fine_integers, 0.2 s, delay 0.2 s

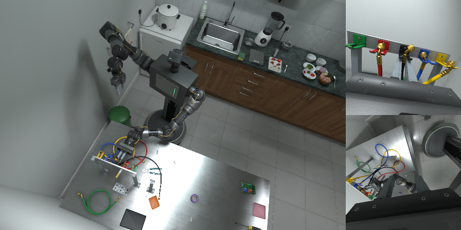R 436 -198 456, 18 24 -95, -97 -14 -22, 50. L 804 88 313, 97 20 12, 20 -98 0, 10. Base. Camera 971 449 1575, -46 -19 -87, -56 82 12
43621,-19807,45570,-21625,18294,247,5030,80370,8820,31342,-19727,-2071,-22375,1029,0,0,0

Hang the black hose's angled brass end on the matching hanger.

43656,-19775,45568,-21629,18296,249,5030,81316,9081,30365,-19746,-2055,-22379,0,3,-2,-3
